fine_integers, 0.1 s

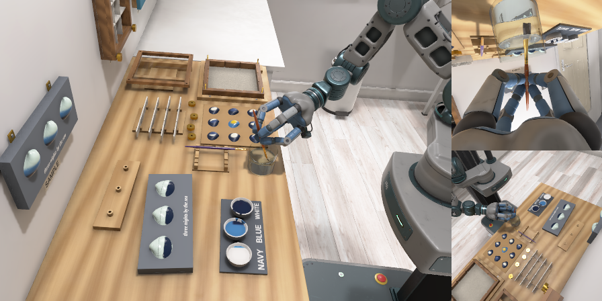R 481 -112 121, 73 61 -30, -16 58 80, 13, tips 0 -15 157, 15 0 157, 0 17 157, -15 0 157. Base. Camera 563 621 670, 1 -77 -64, -99 -7 8
48061,-11229,12140,3028,20229,11249,1257,0,-1506,15678,1516,0,15742,0,1652,15654,-1472,0,15708,0,0,0

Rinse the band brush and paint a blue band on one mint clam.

49354,-9991,12162,3016,20237,11241,2,0,-835,15309,218,-400,15046,200,874,15258,-445,-400,15213,7,0,2
